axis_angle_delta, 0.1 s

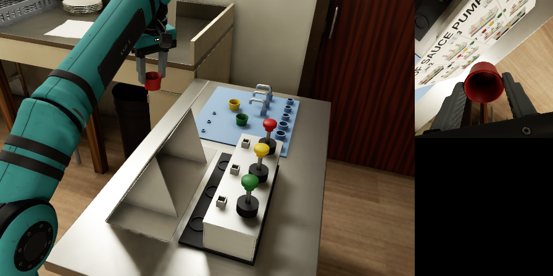R 743 2 366, 6 9 -99, -85 52 0, 48. Base. Camera 23 -366 748, 78 23 -58, 31 -95 3

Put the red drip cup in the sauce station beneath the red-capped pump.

position: 0.1 -0.4 -0.1; rotation: 0.39 -0.19 0.90 0.6; gripper: 4.2
base: 0.0 0.0 0.0
